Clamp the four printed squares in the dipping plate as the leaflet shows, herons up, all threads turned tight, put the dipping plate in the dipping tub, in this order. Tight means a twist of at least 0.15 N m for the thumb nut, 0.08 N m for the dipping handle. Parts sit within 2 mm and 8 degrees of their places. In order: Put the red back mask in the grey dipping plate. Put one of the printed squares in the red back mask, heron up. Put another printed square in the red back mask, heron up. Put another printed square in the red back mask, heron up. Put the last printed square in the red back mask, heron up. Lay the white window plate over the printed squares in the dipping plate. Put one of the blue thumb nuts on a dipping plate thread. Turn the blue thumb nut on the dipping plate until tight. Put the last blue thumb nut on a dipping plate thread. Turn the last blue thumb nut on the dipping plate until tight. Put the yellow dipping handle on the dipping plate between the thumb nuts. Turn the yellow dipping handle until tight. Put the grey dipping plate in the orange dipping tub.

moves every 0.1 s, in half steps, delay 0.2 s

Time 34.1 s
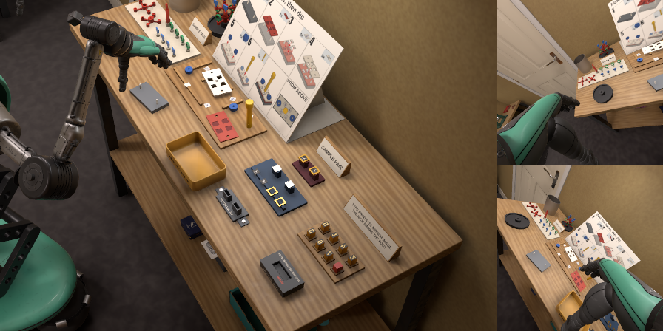C548 R440757551499600499560501580096t515488623i521606624m504606625r487607622l472604602e398767479 L362760630500600500440500420096t515512623i521394624m504394625r487393622l472396602e277729657

hold
B500498499
B500493497
B500485494
B501477491
B501469488
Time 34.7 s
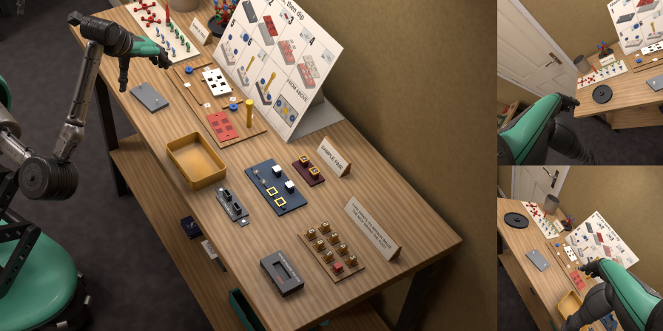C548 R441757549499600499561501579096t515488623i521606624m504606625r487607622l472604602e399767478 L363760629501600500439500420096t515512623i521394624m504394625r487393622l472396602e278729657

B501463486
B501457483
R501500497 B501451481
B501446479
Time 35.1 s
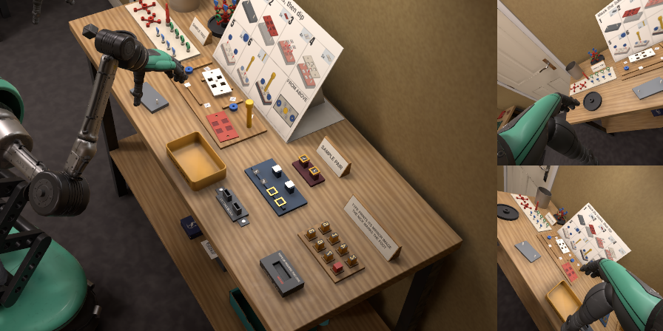C548 R452757536499600499564501577096t515488623i521606624m504606625r487607622l472604602e406767468 L377760619500600500437500423096t515512623i521394624m504394625r487393622l472396602e291729650

B501443478
B501441477
B500439476
B500437476
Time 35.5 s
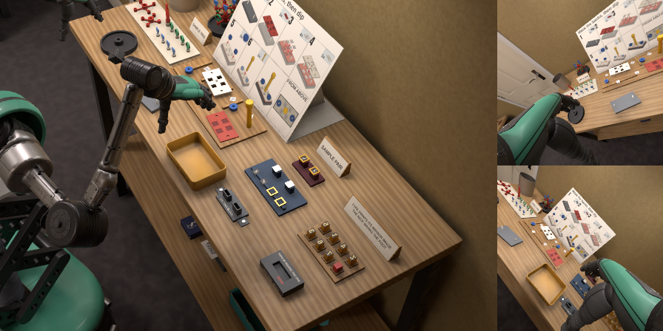C548 R469757513499600500568501573096t515488623i521606624m504606625r487607622l472604602e419767448 L399760600500600500432500427096t515512623i521394624m504394625r487393622l472396602e314729638

B501437475
B501439476
B501441477
B501444478
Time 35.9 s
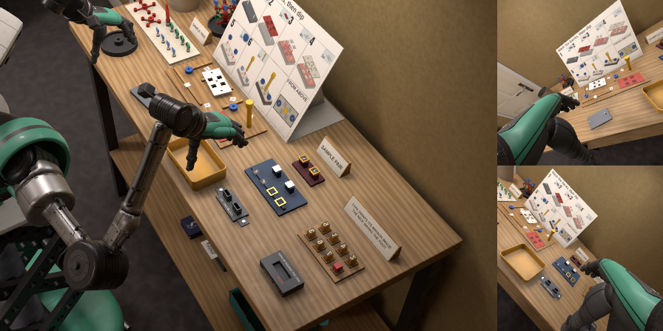C548 R487757485499600500573501568096t515488623i521606624m504606625r487607622l472604602e432767424 L423760577500600500427500432096t515512623i521394624m504394625r487393622l472396602e340729620

B501449480
B500454482
B500459484
B501465486
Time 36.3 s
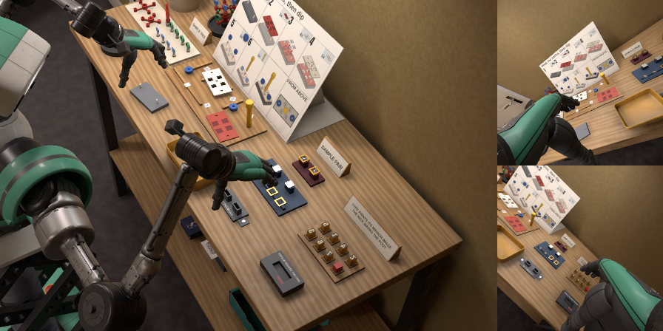C548 R501758459499600500577501564096t515488623i521606624m504606625r487607622l472604602e442767402 L442760555500600500423500436096t515512623i521394624m504394625r487393622l472396602e364729603

B501472489
B501480492
B500488495
hold
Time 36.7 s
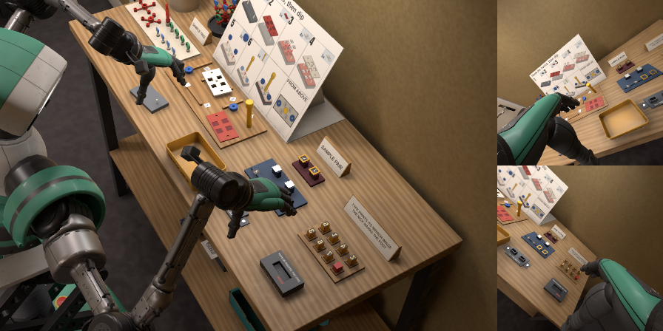C548 R508758443499600500579501561096t515488623i521606624m504606625r487607622l472604602e448767387 L454760541500600500421500439096t515512623i521394624m504394625r487393622l472396602e378729591

hold
hold
hold
hold
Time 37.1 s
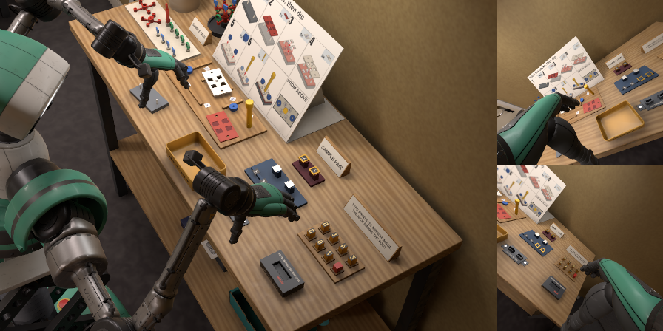C548 R508757441499600500580501560096t515488623i521606624m504606625r487607622l472604602e449767384 L454760540500600500420500440096t515512623i521394624m504394625r487393622l472396602e380729589

hold
hold
hold
hold
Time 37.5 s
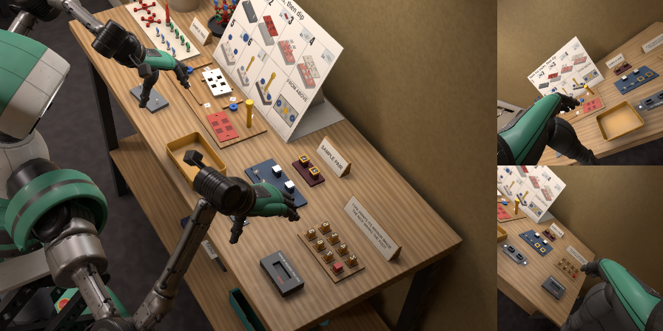C548 R509757441499600500580501560096t515488623i521606624m504606625r487607622l472604602e449767384 L455760539500600500420500440096t515512623i521394624m504394625r487393622l472396602e380729589

Li499500500m500509500r500502501
Li497500500m500530494r500525500l501510505
Li495500500m501552474r501555484l504540505
Lm502549454r502558458l507562483
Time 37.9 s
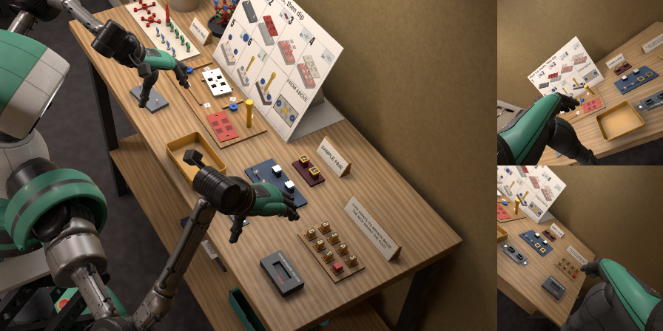C548 R509757441499600500580501560096t515488623i521606624m504606625r487607622l472604602e449767384 L455760540500600500420500440096t515512623i520394624m504400625r488396622l472396602e380729589

Li497500500m502527459r502535448l506550456
Lm501508477r501511464l503521457
Lr501501485l500501478
Ll500499495
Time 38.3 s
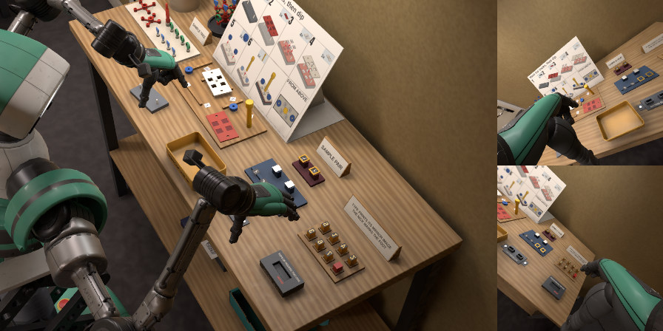C548 R509757441499600500580501560096t515488623i521606624m504606625r487607622l472604602e449767384 L455760540500600500420500440072t515512623i515395624m506456578r490460574l479463575e380729589

L501500502t500497501i500507502l500500496
L504498509499502498500t500492501i500513501r500500499
L512506521497504499500t500489501i500515498
L522536536495506498500t500488500i500511494
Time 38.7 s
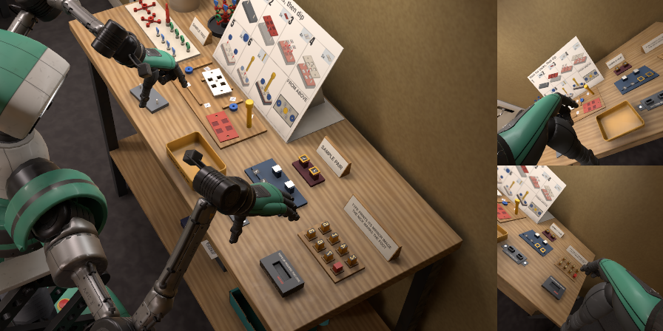C548 R509757441499600500580501560096t515488623i521606624m504606625r487607622l472604602e449767384 L455760540500600500420500440068t515511624i515399625m506456575r490460567l479461561e380729589

L530568550494508496500t500490496
L534588557494510496500t500493496i500502496
L534590557494510496500t500495494i500500499e478556537
L534590557494510496500t500493502i500507499m500500498r500500499l500499499e477552531
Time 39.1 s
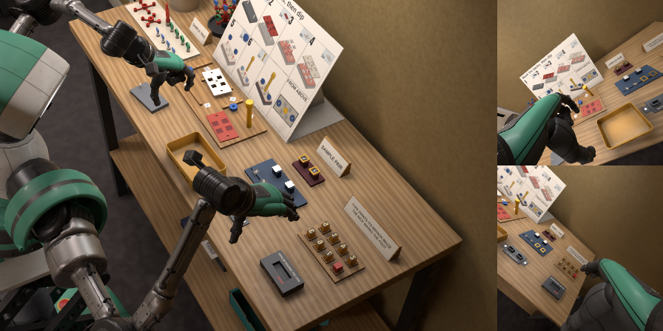C548 R509757441499600500580501560096t515488623i521606624m504606625r487607622l472604602e449767384 L460769548502600497417500444045t515495622i515414620m506456575r490460566l478461560e378735593

L534590557495510494500t500501501i500500499m500500499r500499500l500499500
L534592557493510494500t500499498i500501500
L536590558493512494500t498501495i500497499m500500501r500500501
L543588557494512496500t499500496
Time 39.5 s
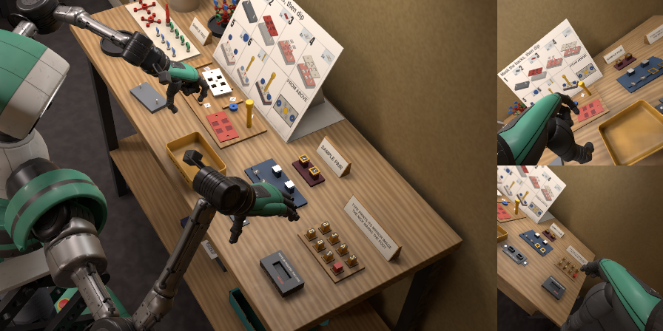C548 R509757441499600500580501560096t515488623i521606624m504606625r487607622l472604602e449767384 L467788559504600492413500450040t516491622i515417618m506456574r490460566l478461559e375746600

L551580551494510496500e506542504
L564560538493510494500i500499500e525530492
L572540526493508494500
L557528513496506497500
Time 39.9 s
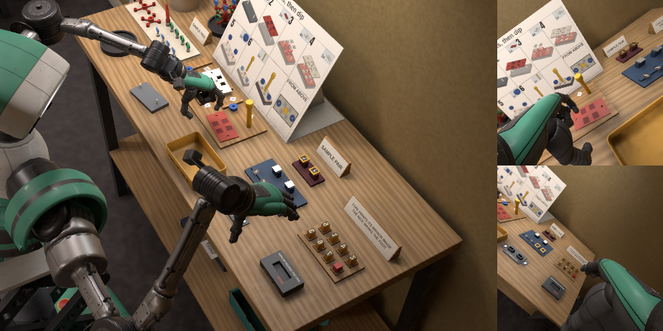C548 R509757441499600500580501560096t515488623i521606624m504606625r487607622l472604602e449767384 L477805570505599487410499457040t515491617i515415618m506456574r490460566l478460560e374757602

L535524503
L514514502
L504504500
hold
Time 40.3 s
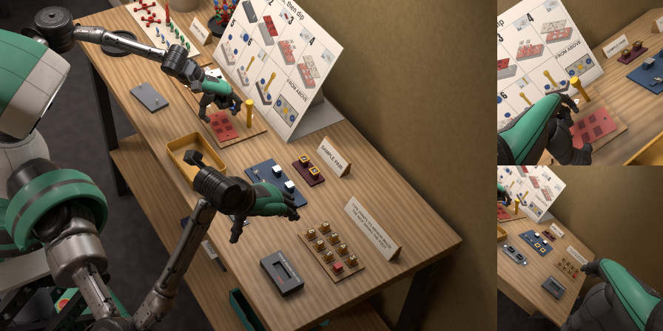C548 R509757441499600500580501560096t515488623i521606624m504606625r487607622l472604602e449767384 L487812573506599484408499461041t515491617i515415618m506456574r490460566l478460560e381762599

hold
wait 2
L500502500
L500512496499500498500
L498524492
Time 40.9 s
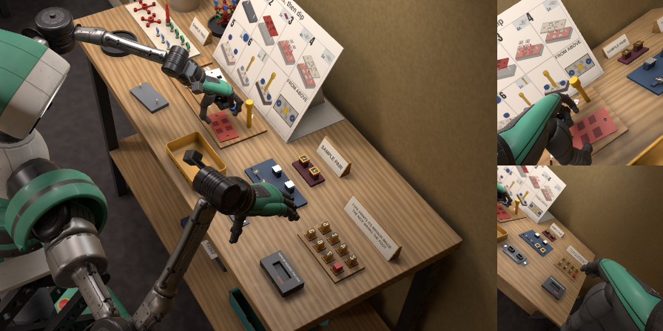C548 R509757441499600500580501560096t515488623i521606624m504606625r487607622l472604602e449767384 L487811573507599484408500460041t515491617i515415618m506456574r490460566l478460560e381762599

L498528492
L498524496
L499514498
L500506500
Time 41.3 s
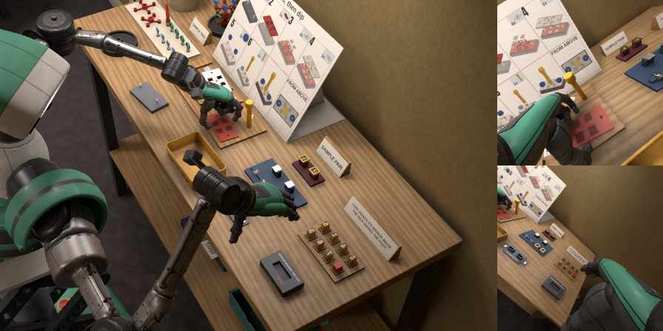C548 R509757441499600500580501560096t515488623i521606624m504606625r487607622l472604602e449767384 L487816572507598484408500460041t515491617i515415618m506456574r490460566l478460560e381764599

hold
Lt500501501
Lt500498497i500503496
L500508500t500495493i500505493
L501510497t500495493i500505493
